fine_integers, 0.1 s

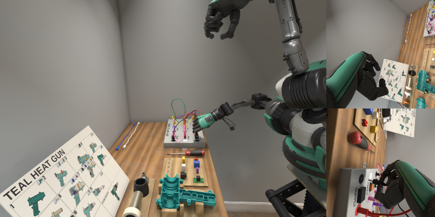R 513 -302 87, 59 -45 -67, 66 75 8, 1, tips 18 34 106, 19 57 107, 7 44 66, -10 42 58, -21 41 53. L 479 133 569, 34 20 -92, -72 68 -13, 13, tips 17 -27 107, 17 -66 107, 6 -44 75, -10 -40 66, -21 -39 59. Base. Camera 583 765 536, 10 -96 -27, -99 -9 -5
51291,-30241,8719,8549,21635,-2769,137,1769,3439,10620,1890,5742,10735,672,4410,6634,-1026,4166,5818,-2150,4095,5319,47911,13349,56878,-11170,24965,564,1267,1740,-2730,10667,1734,-6639,10744,639,-4355,7453,-976,-4002,6608,-2135,-3895,5942,0,0,0

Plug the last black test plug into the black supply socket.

51287,-30306,8757,8574,21637,-2784,0,1869,3805,10545,1883,5406,10622,671,4408,6595,-1044,4131,5825,-2150,4080,5353,47919,13402,56869,-11171,24963,565,1251,1739,-2692,10681,1727,-6685,10736,564,-4329,7479,-977,-4007,6567,-2088,-3912,5913,0,-1,-1
